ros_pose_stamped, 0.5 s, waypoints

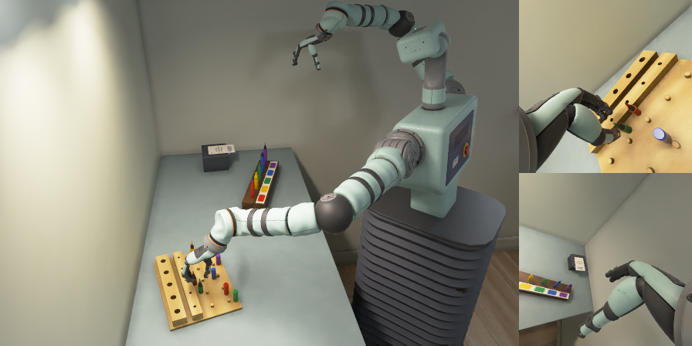R 490 21 496, 0 0 -100, 100 0 0, 81, tips 13 -10 103, 18 89 104, 3 90 105. L 386 697 72, 0 -1 -100, -58 -82 1, 25, tips 12 -20 104, 20 -58 106, 5 -59 105. Base. Camera -313 1270 934, 55 -66 -51, -78 -63 -2
right_pose: {position: {x: 0.4901, y: 0.0212, z: 0.4957}, orientation: {x: 0.707, y: 0.707, z: 0.001, w: 0.001}}
right_gripper: {position: 0.0806}
right_thumb: {thumb_x: 0.0126, thumb_y: -0.0103, thumb_z: 0.1033}
right_index: {index_x: 0.0178, index_y: 0.0890, index_z: 0.1043}
right_middle: {middle_x: 0.0034, middle_y: 0.0896, middle_z: 0.1053}
left_pose: {position: {x: 0.3862, y: 0.6970, z: 0.0721}, orientation: {x: 0.953, y: -0.303, z: 0.000, w: 0.003}}
left_gripper: {position: 0.0254}
left_thumb: {thumb_x: 0.0123, thumb_y: -0.0204, thumb_z: 0.1044}
left_index: {index_x: 0.0198, index_y: -0.0582, index_z: 0.1057}
left_middle: {middle_x: 0.0050, middle_y: -0.0587, middle_z: 0.1055}
base: {forward: 0.0000, left: 0.0000, turn_left: 0.000}

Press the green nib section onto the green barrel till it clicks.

right_pose: {position: {x: 0.4900, y: 0.0209, z: 0.4958}, orientation: {x: 0.707, y: 0.707, z: 0.001, w: 0.001}}
left_pose: {position: {x: 0.3858, y: 0.6961, z: 0.0659}, orientation: {x: 0.953, y: -0.303, z: 0.000, w: 0.002}}
left_gripper: {position: 0.0260}
left_thumb: {thumb_x: 0.0124, thumb_y: -0.0200, thumb_z: 0.1044}
left_index: {index_x: 0.0198, index_y: -0.0581, index_z: 0.1057}
left_middle: {middle_x: 0.0050, middle_y: -0.0589, middle_z: 0.1054}
